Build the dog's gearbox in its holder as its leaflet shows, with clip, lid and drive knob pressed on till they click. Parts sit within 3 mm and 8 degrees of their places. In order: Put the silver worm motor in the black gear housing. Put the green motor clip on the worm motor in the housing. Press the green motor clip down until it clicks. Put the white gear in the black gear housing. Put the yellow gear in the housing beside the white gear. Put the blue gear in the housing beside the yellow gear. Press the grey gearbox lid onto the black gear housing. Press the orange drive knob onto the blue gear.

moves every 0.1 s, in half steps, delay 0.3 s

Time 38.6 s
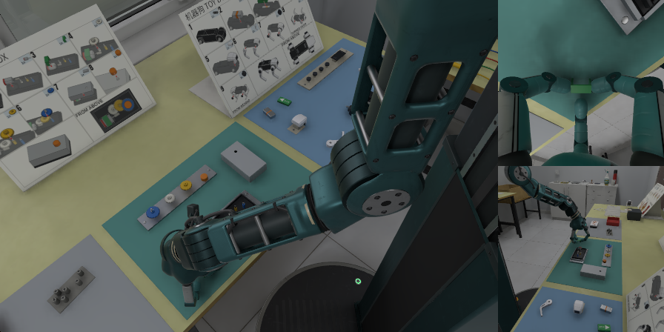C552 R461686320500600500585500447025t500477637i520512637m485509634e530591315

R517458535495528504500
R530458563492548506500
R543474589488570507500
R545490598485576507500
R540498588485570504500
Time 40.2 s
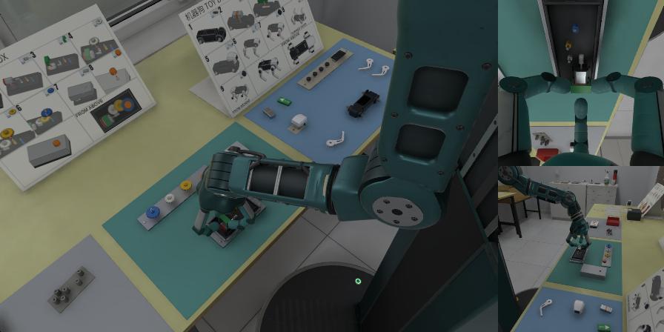C552 R473677346489599489528492404025t500477636i520512636m485509634e538591311

R501506502503500498500i496496498
R502504503506500495500i496496498
R500506500513500487500i496496498
R499506498518500481500i496496497
R499504498514500486500t500503499i496496497
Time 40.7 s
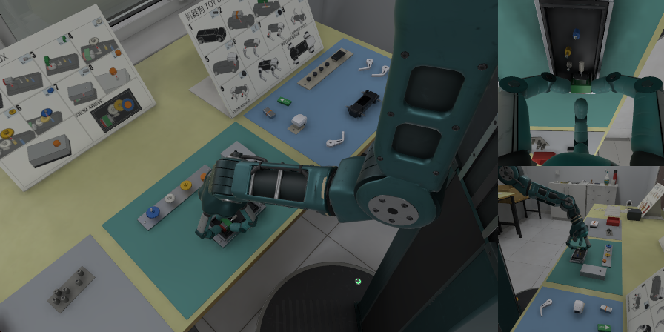C552 R473681347490599489531493405025t500477636i520511636m485509634e537591311

Ri496496497
Ri496496497
Ri496496498
Ri496496498
Ri496496498
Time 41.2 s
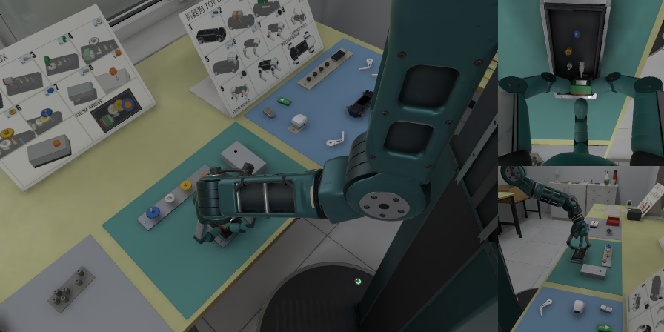C552 R473682347500600500531500405025t500477636i520511636m485509634e534591314

Rt500502499i498498499
Rt500499500i500500499
Ri501500500m499501500
Rt500498500i502501500m498501500
Rt500497500i503502500m497502500
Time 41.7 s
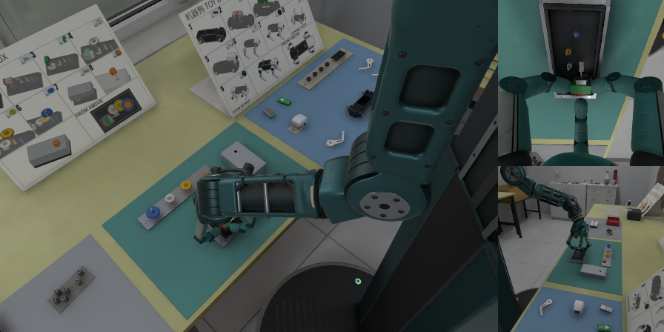C552 R473682347499600500531500405025t500477636i520511637m485509634e534591314

Rt500497500i503502500m497502500
Rt500496500i503502500m493504501
Rt500498500
Rm495503502
hold
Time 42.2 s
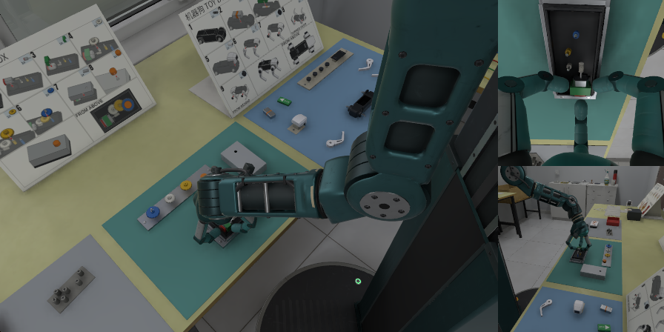C552 R473682347500600500531500405032t500473637i523513636m482510634e534591314

R500496500
R500488500
R500482500
R500480500
R492484503
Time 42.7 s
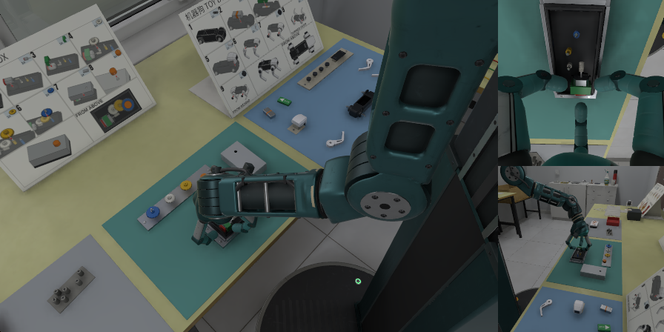C552 R473681347499600500531500405039t500471637i524514636m476514636e534591314

R480492511
R473498514
R474504516
R483508511
R494510505
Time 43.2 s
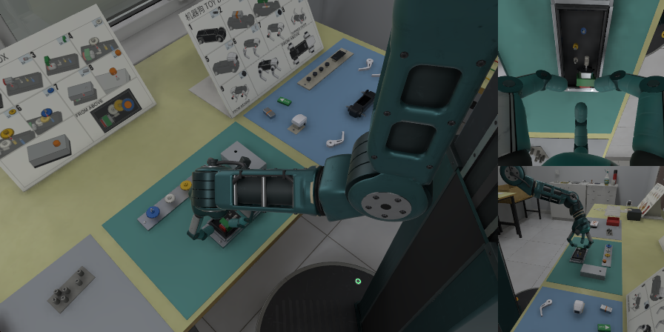C552 R471678348499600500531500405039t500471637i524514636m476514636e534591314

R500512500
R502512499
R502514499
R502514499i502501503
R502514499i503502505
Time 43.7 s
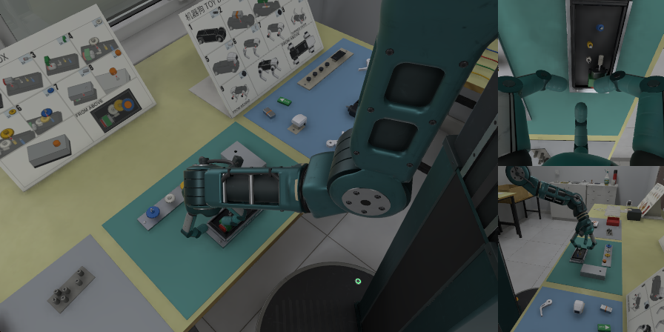C552 R468680350500600500531500405038t500471637i523513634m476514636e529591315

hold
Ri504502507
hold
Ri504503508
R500508500t500501500i503502505
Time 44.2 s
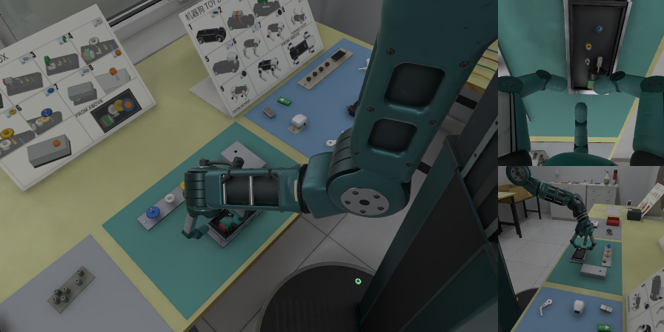C552 R468680350500600500531500405038t500471637i523513633m476514636e528591315

R502500499t500504498i500500502m504498498
R502494499t500507497i495497499m508495496
R500490500t500509496i491495496m511494494
R485488510501492502500t500506498i493496497m508495496
R465492523500480500500t500496503i503502503m494503504
R434498542500466500500
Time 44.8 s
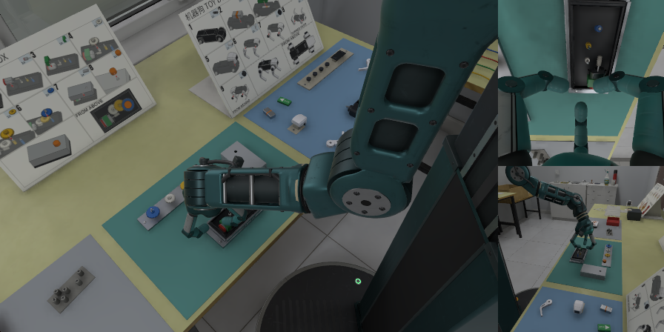C552 R468680350500600500531500405033t500475635i522513635m479512635e529591315

R406502562500454500500
R396504568500448500500
R406508562500452500500t500499500
R435510544501466502500
R466506525501482502500
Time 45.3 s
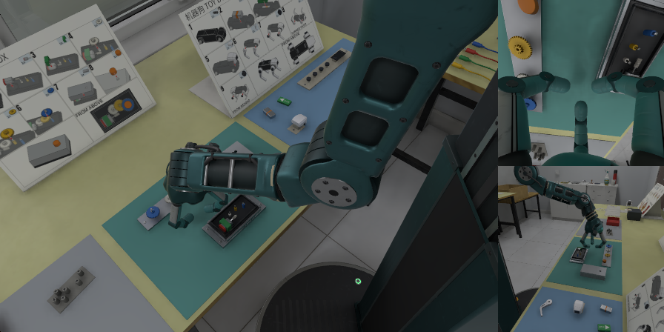C552 R459678356500600500547500412032t500475636i521512636m479512636e518590320

R491504507501492502500
R497500500
hold
R500500500
hold
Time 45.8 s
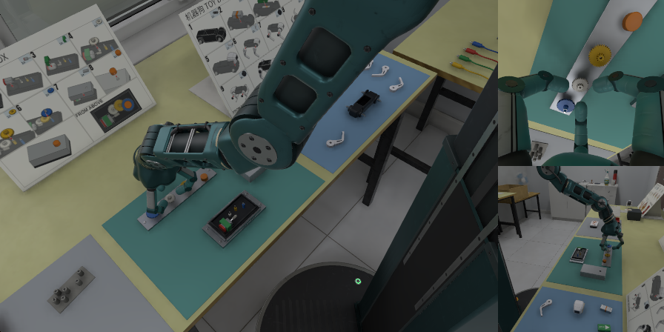C552 R441680368501600500572500431035t500474637i522513636m477513637e501585330

R500506500t500506500i496498500m505497500
R498512501
R498516501i496498500
R500516500t500503500i496498500m505497500
R500512500t500503500i496498500m505497500
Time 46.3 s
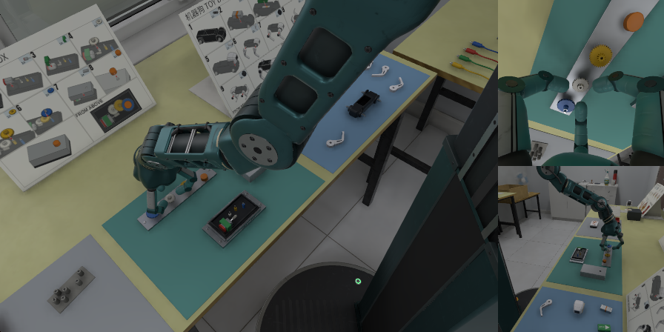C552 R441681368500600500572500431034t500475637i522513636m478513637e501585330

R500506500t500503500i496498500m505497500
Rt500504500i496498500m505497500
Rt500504500i496498500m501500499
Rt500500499i498499499m503498498
Rt500502497i495497496m505497495
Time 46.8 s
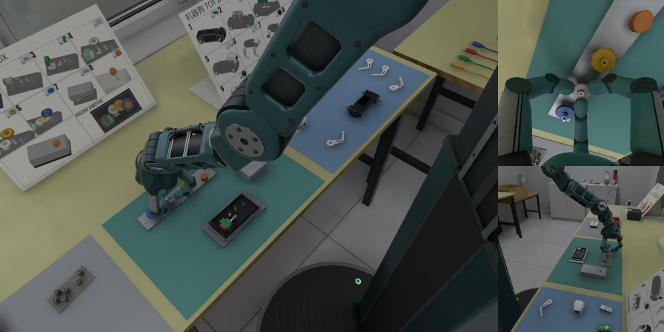C552 R440684368500600500572500431019t500482637i516509636m485508637e497583332

Rm505497496
Rt500500499i497499497m504498497
Rm504498498
R500496500
R500486500500502500500
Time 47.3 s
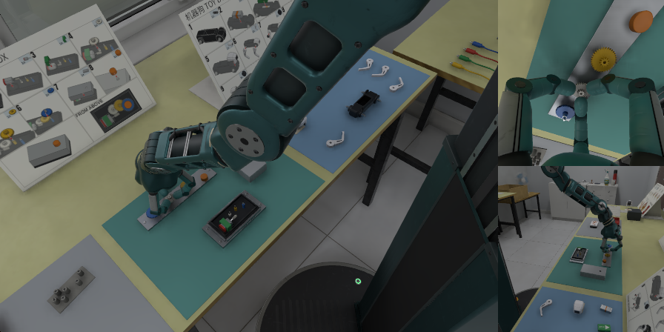C552 R440684368500600500572500431016t500483636i515509637m486508637e498583332

R512474496500510500500i497499499
R534466488500524500500
R561472477500544500500
R583484469500562500500t500502499i497498498
R599496467499574498500
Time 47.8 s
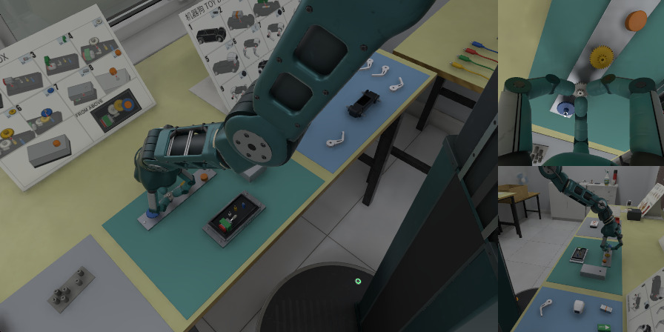C552 R441681368500600500570500429017t500482636i515509636m487508637e501585330

R605500465499578498500t500503499
R599502467500574500500
R583504472502564499500
R561506480500546497500i496497497
R532504489500526497500
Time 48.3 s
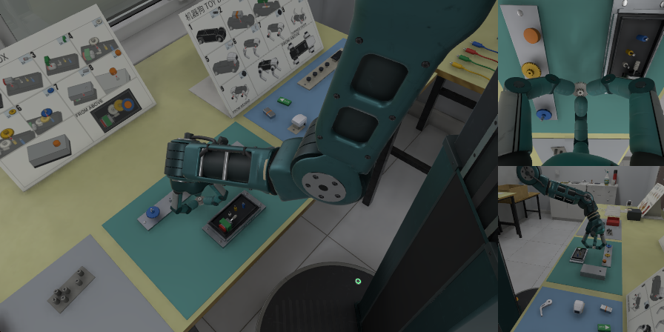C552 R463677360500600499523499403016t500482636i515508636m487508636e521591319

R512504496499510498500t500502499i497498498
Ri498498498m502498498
hold
hold
Rm502498499
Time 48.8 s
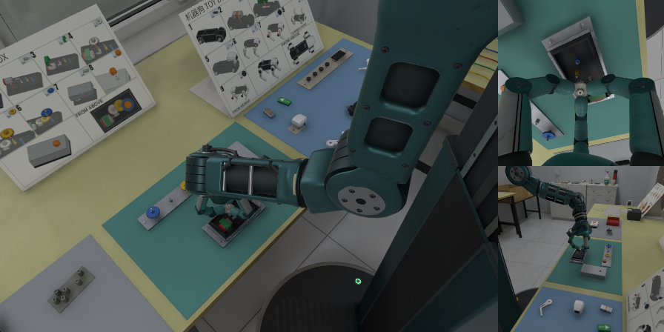C552 R476678356500600500487500401016t500482636i515508636m487508636e529591315

hold
R500504497
R500506497
R499506498
R500508500
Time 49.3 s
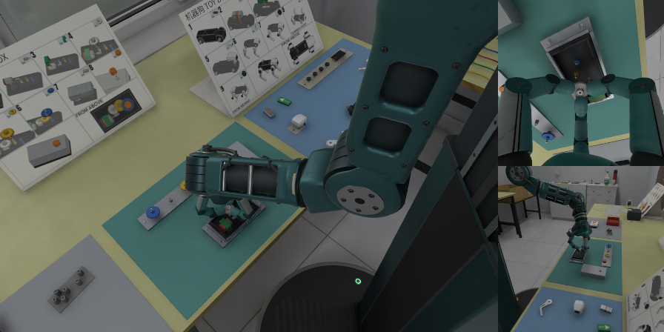C552 R476678356500600500487500401016t500482636i515509636m487508636e528591315

R499510498
R499508498
R500506500
hold
Ri498498499
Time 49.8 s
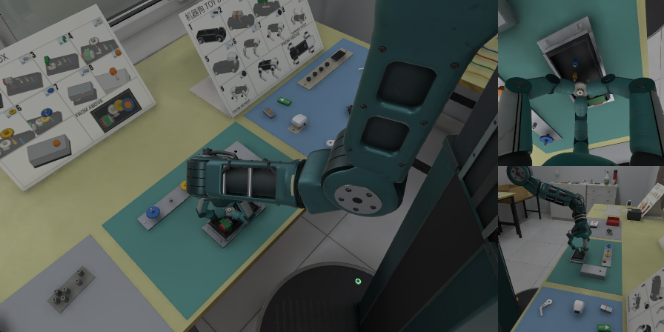C552 R476680355500600500487500401016t500482636i515509636m487508637e528591316

hold
Ri498498499m502498499
Ri498497499m502498499
Rt500501499i499499499m501499499
Rt500501500i500500499m500500499
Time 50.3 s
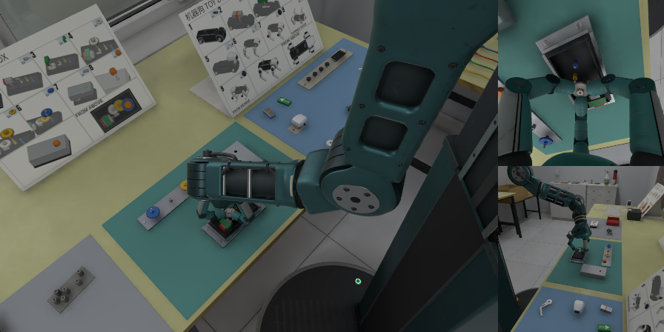C552 R476681355500600500488500401016t500482636i515509636m487508637e527591316

Rt500499500i501501500m499501500
Rt500498500i502501500m498501500
R498496501t500497500i503502500m497502500
R498490501t500492500i507504500m491505500
R486488511500490500500t500492500i508504501m491505500
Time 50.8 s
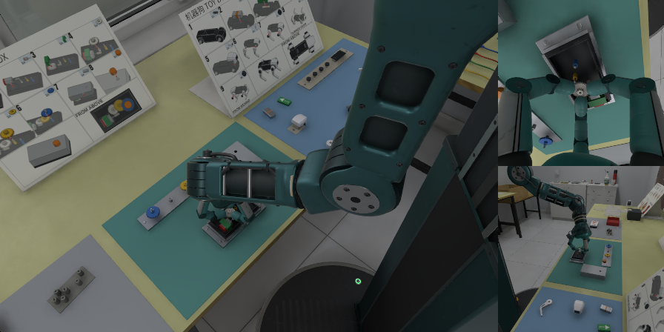C552 R476681355500600500487500401017t500482637i515509636m487508636e527591316

R464492529500474500500
R436496551500456500500m496502500
R409500572500436500500i501501500
R401502581501430502500
R411504574501436502500
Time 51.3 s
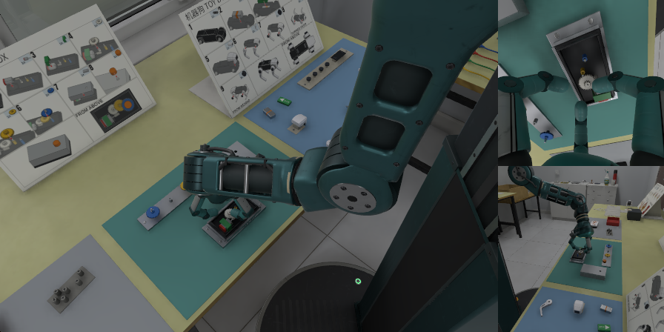C552 R473679358500600499496499400036t500473637i523513636m478513637e525591317

R437504553501452502500
R466504527501474502500
R489504509501490502500
hold
hold
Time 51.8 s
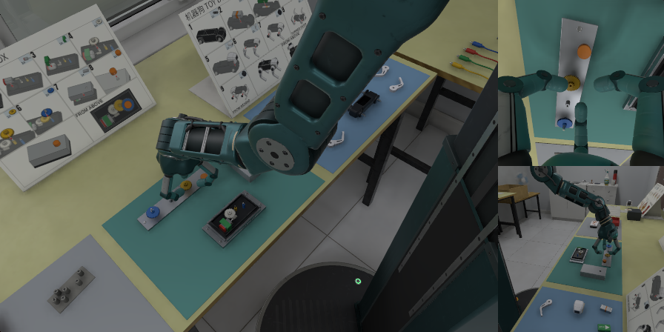C552 R451680376501600499548499412038t500472637i524514637m476514637e506587330

R500500500
hold
R498504501t500506500i496497500m504497500
R498512501
R498516501t500505500i496497500m504497500
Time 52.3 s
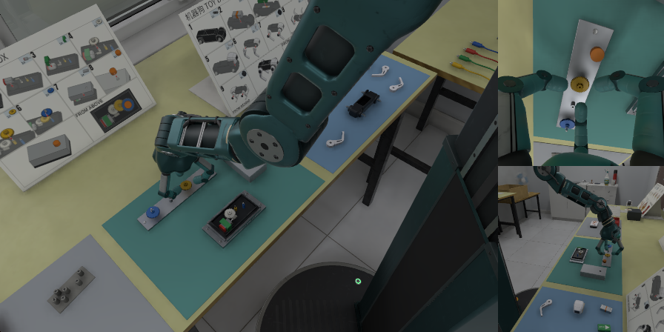C552 R449680377500600500552500414038t500472637i524514637m476514637e504586331

R500516500t500503500i496497500m504497500
R500512500t500503500i496497500m504497500
Rt500503500i496497500m504497500
Rt500503500i495497500m505497500
Rt500504500i499500500m505497500
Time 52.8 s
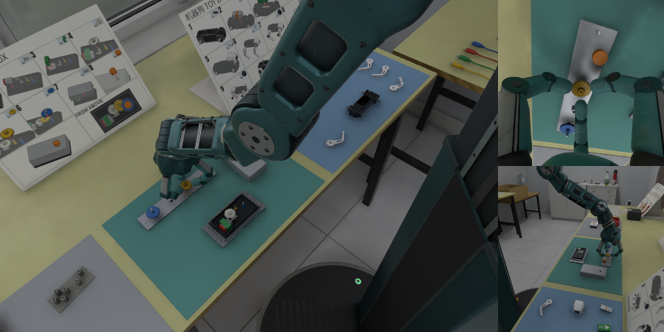C552 R449683377500600500552500414027t500478637i519511637m481511637e501585333

Rt500504500m500500499
Rt500500499i498499498m502499498
Rt500502498i495497497m505497497
Rt500502498i494496497m506497497
Rt500502498
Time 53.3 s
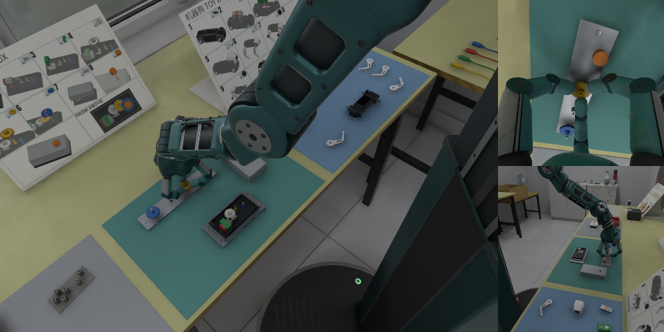C552 R449684377500600500552500414019t500482637i516509637m485509638e501584334

R502496499
R502488499
R511476494500510500500
R528466483500526500500
R551470467500544500500
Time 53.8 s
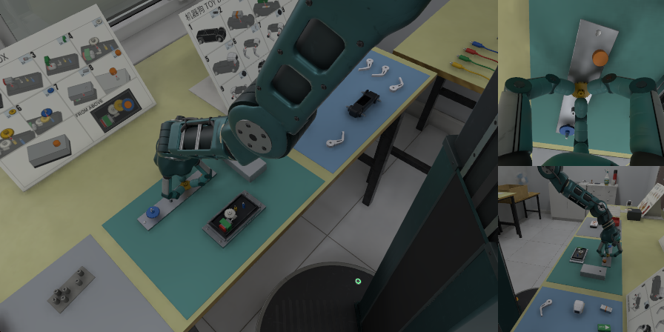C552 R449683377500600500552500414019t500482636i516509637m484509637e501585333

R570484457500564500500
R584496451500576500500
R588500450500580500500
R582502452500576497500
R570504459500566497500
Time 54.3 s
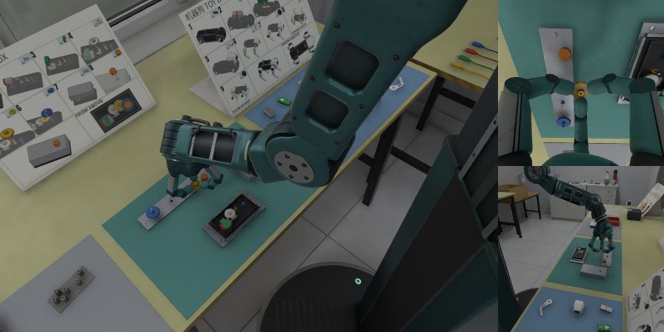C552 R459677371500600500524500403019t500482636i516509637m485509637e514589324

R550504470499548498500
R529504485499526498500
R511502494499510498500
hold
hold
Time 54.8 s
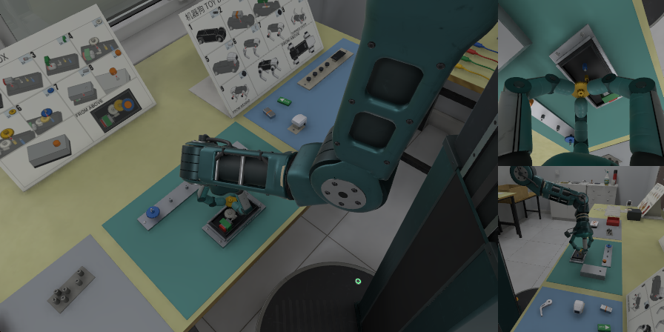C552 R478678360500600500463500407019t500482636i516509637m485509637e525591317

hold
hold
R500502497
hold
R499502498
R499506498
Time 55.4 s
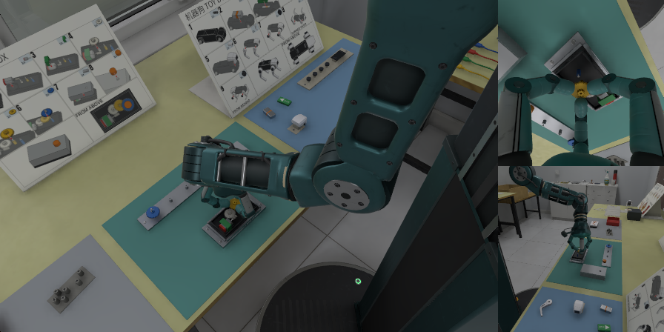C552 R480678359500600500459500409019t500482636i516509637m485509637e526591317

R499510498
R500512500
R500512500
hold
hold
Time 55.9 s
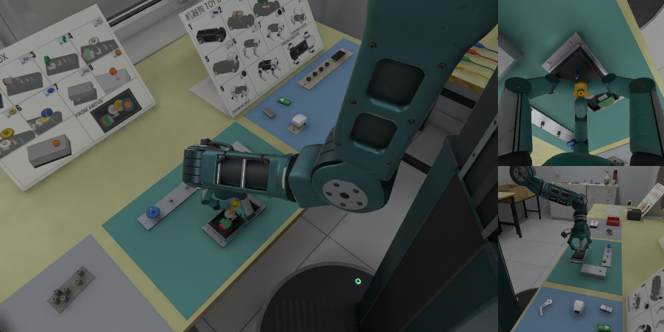C552 R479679359500600500459500409019t500482636i516509637m485509637e525591317

R500500500
hold
Rt500502499i496497497m504497497
Rt500501500i499499499m501499499
Rt500499500i501500500m499500500
Rt500498500i501501500m499501500
Rt500497500i502501500m498501500
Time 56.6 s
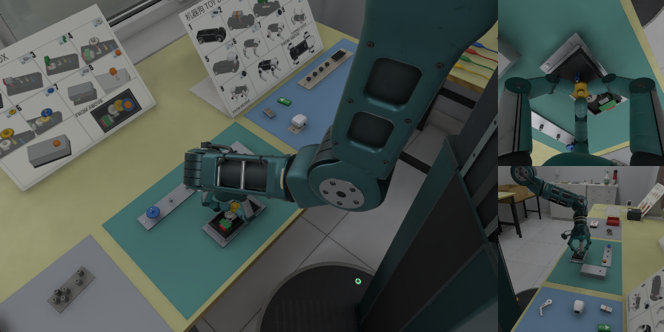C552 R479681359500600500459500409019t500482636i516509637m485509637e524591317

R498494501t500494500i506503500m494503500
R494488499500496500500t500491501i509505500m491505500
R477486500500480500500t500493500
R454490501500458500500
R426494500501434502500i502501499
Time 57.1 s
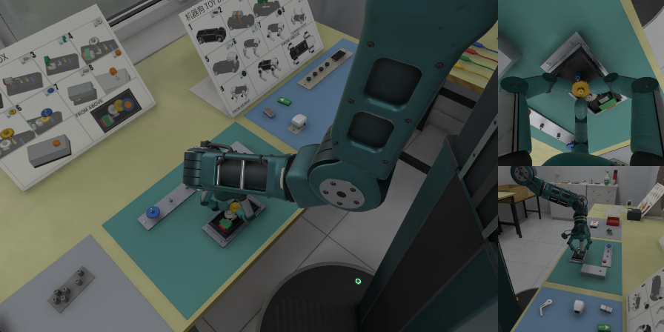C552 R479680359500600500460500408028t500477636i519511637m481511637e524591317

R406498501500416500500
R396500501500408500500m500500499
R394500502498406501500
R395500500500404503500
R396500501500406503500
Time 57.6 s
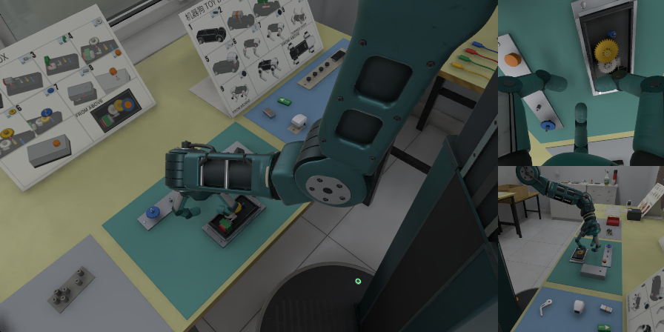C552 R465678359501600500504500400041t500471636i525515636m475514637e520591319

R409502501500418503500
R426502503500434503500
R454502503500460503500
R478500502498480501500
R494502499
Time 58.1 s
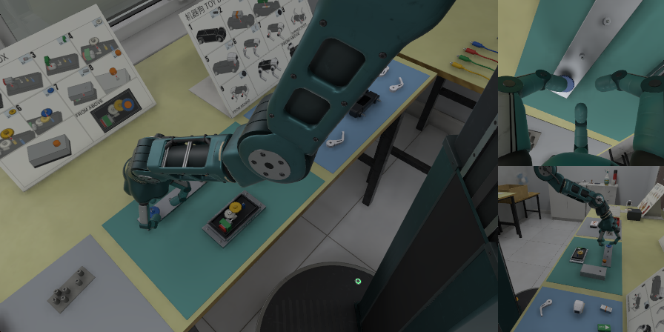C552 R436679358501600500580500440041t500471636i525515636m475514636e503587326

hold
R502500499
hold
hold
R500512503t500503500i498499500m502499500
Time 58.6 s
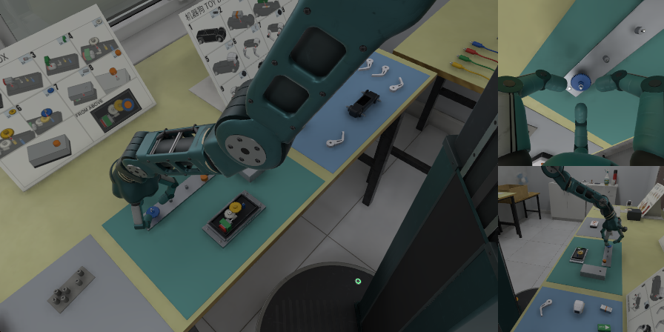C552 R432679359500600500588500452041t500471636i525515636m475514636e497584329

R500522503t500505500i496498500m504498500
R500524503t500505500
R500522500t500504500i496498500m504498500
Rt500503500i496498500m504498500
Rt500503500i496498500m504498500
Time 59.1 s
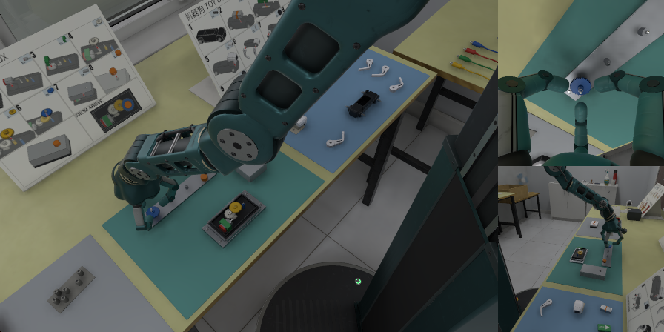C552 R432682359500600500588500452035t500475636i523513636m477513636e495583330

Rt500503500i496498500m504498500
Rt500503500i496498500m504498500
Rt500503500i496498500m502499500
Rt500499500i498499500m499500500
Rt500501498i498499498m503498498
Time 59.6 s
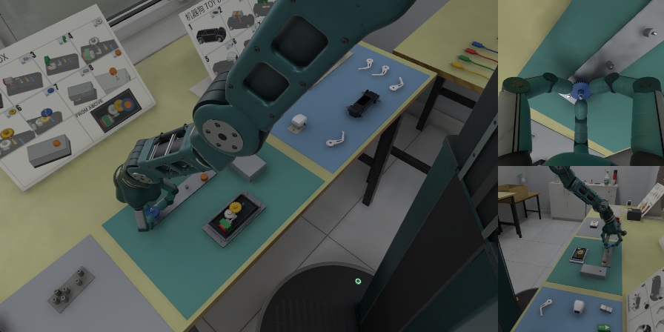C552 R432684359500600500588500452025t500479636i518511636m482510636e491580332

Rt500502498i496497497m505497497
Rt500502499i497499498m504498498
R501492502
R503480500500504500500
R517470499500520500500
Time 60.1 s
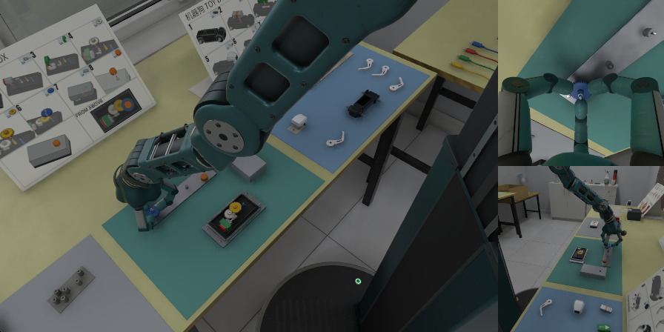C552 R432684359500600500588500452023t500480636i517510636m483510636e491580332

R536466500500540500500
R554476500500560500500
R565488502500576500500i497498498
R572498501502586499500t500503498m504497497
R577500503502592499500
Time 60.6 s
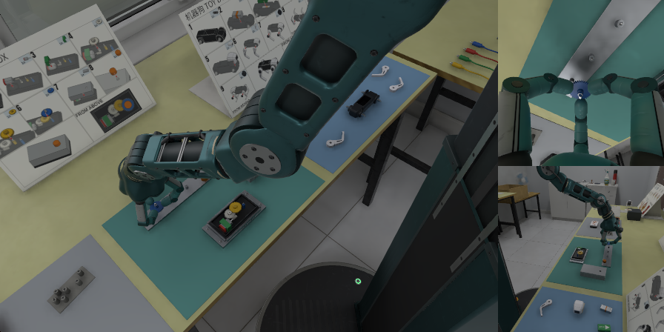C552 R437678359500600499576500436023t500480636i517510636m483510636e501586327

R579502503502594499500
R580502500502594499500
R580500500500594497500
R581502502499594498500
R580502500499594498500
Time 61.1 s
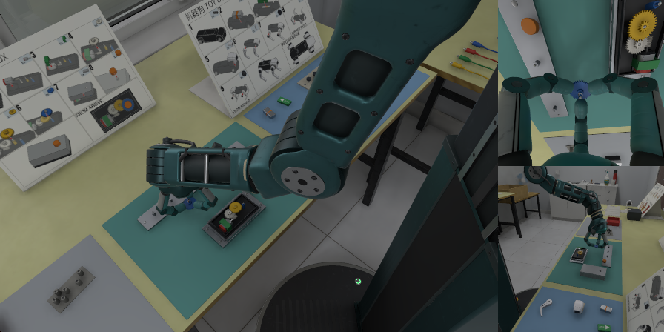C552 R457677360499600500507500400023t500480636i517510636m483510636e513589321

R580504500499594498500
R570504501499584498500
R560504501499570498500
R540502499499546498500
R520502499499522498500
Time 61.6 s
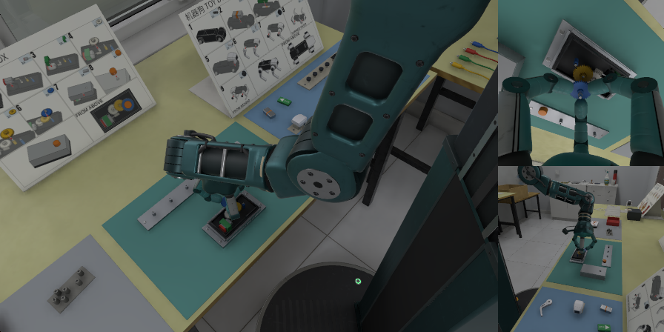C552 R477677360499600501429500429023t500480636i517510636m483510636e518590320

R506502501499508498500
hold
hold
R499500498
R496502498
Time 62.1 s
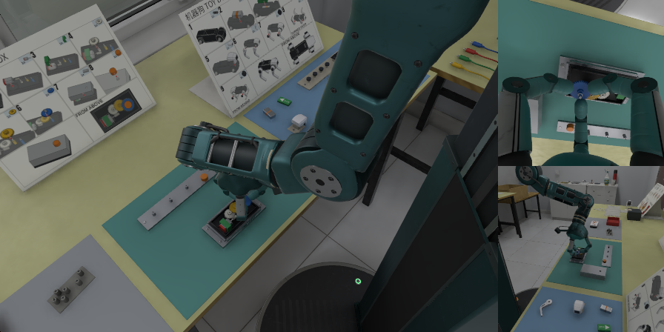C552 R485678360499600500412499453023t500480636i517510636m483510636e520591321

hold
R497502500
R497506500
R497510500
R500508500
